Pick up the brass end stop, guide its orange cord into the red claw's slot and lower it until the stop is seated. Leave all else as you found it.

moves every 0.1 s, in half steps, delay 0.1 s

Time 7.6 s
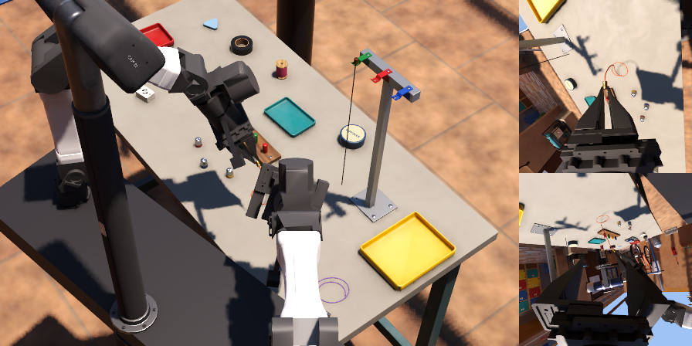C550 R509821499489560579407466513075 L501829541539590518412542479007

L536406488550538489500
L539408489551538490500
L543412487550536492500
L547414486548536490500
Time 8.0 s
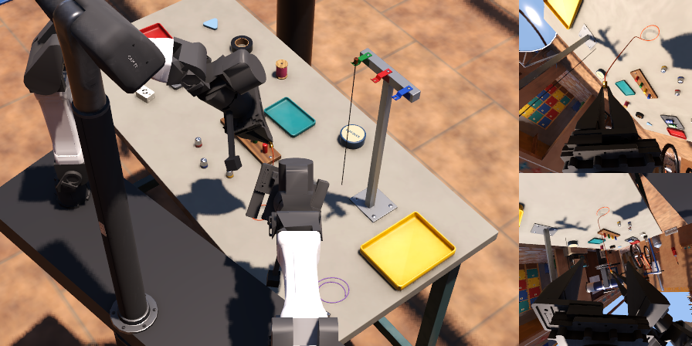C550 R509821499489560579407466513075 L508811539552578534415550515007

L551416485548536490500
L554414485550538489500
L557414485550538489500
L561416484550538489500
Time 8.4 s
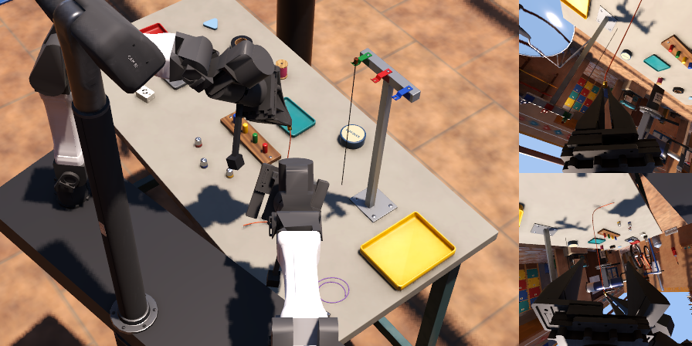C550 R509821499489560579407466513075 L516797536564564542424546546007

L563418485550538489500
L563418485551538488500
L566418485551538488500
L568422488549536487500
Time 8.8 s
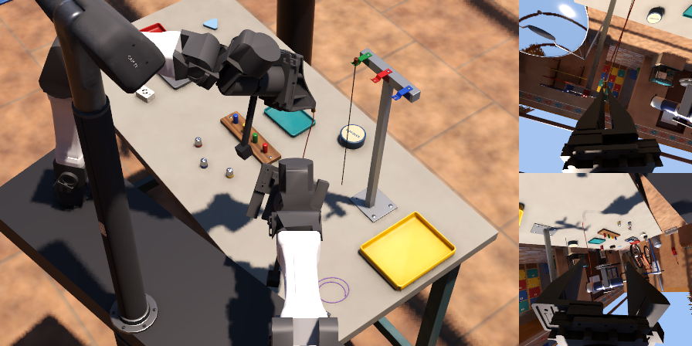C550 R509821499489560579407466513075 L530781533580543541445529578007

L568430491547534489500
L567438492544532489500
L560450496537528490500
L551460496529522492500
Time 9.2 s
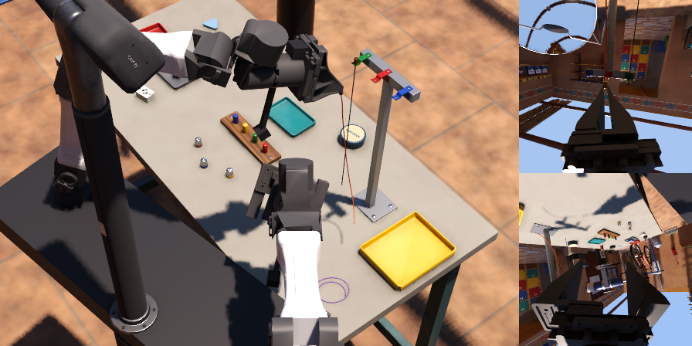C550 R509821499489560579407466513075 L540770531590529534462510592007

L541470500520516495500
L531480504
L520488503
hold
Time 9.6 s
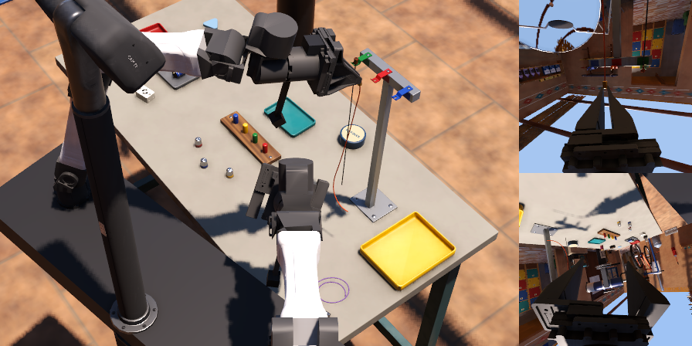C550 R509821499489560579407466513075 L547765531593523529470500596007

hold
hold
hold
hold
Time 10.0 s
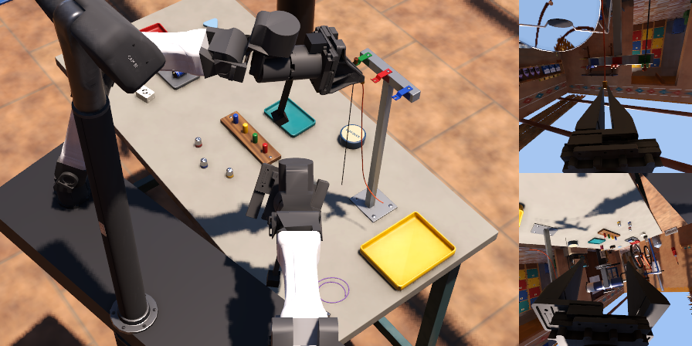C550 R509821499489560579407466513075 L548764532593522529470501596007

hold
hold
hold
hold
